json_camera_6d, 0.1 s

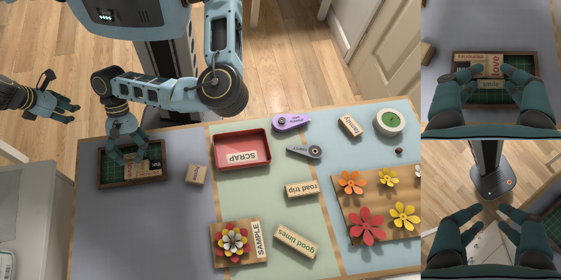R -419 -91 884, 29 9 95, 81 51 -30, 26, tips 19 -21 131, 19 21 131, -19 21 131, -19 -21 131. L -224 48 847, 12 88 46, -99 14 -1, 26, tips 19 23 130, 19 -20 129, -19 -32 131, -19 32 131. Base. Camera 825, -5 -44 -90
{"right": {"position": [-0.419, -0.091, 0.884], "rotation": [0.512, -0.855, -0.080, 0.807, 0.510, -0.297], "gripper": 0.026, "thumb": [0.019, -0.021, 0.131], "index": [0.019, 0.021, 0.131], "middle": [-0.019, 0.021, 0.131], "ring": [-0.019, -0.021, 0.131]}, "left": {"position": [-0.224, 0.048, 0.847], "rotation": [0.074, 0.457, -0.886, -0.990, 0.139, -0.011], "gripper": 0.026, "thumb": [0.019, 0.023, 0.130], "index": [0.019, -0.020, 0.129], "middle": [-0.019, -0.032, 0.131], "ring": [-0.019, 0.032, 0.131]}, "base": [0.000, 0.000, 0.000]}

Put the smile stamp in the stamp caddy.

{"right": {"position": [-0.419, -0.091, 0.884], "rotation": [0.512, -0.855, -0.079, 0.807, 0.511, -0.296], "gripper": 0.026, "thumb": [0.019, -0.020, 0.131], "index": [0.019, 0.021, 0.131], "middle": [-0.019, 0.021, 0.131], "ring": [-0.019, -0.021, 0.131]}, "left": {"position": [-0.224, 0.052, 0.852], "rotation": [0.074, 0.457, -0.886, -0.990, 0.138, -0.012], "gripper": 0.026, "thumb": [0.019, 0.024, 0.130], "index": [0.019, -0.019, 0.129], "middle": [-0.019, -0.020, 0.129], "ring": [-0.019, 0.020, 0.129]}, "base": [0.000, 0.000, 0.000]}
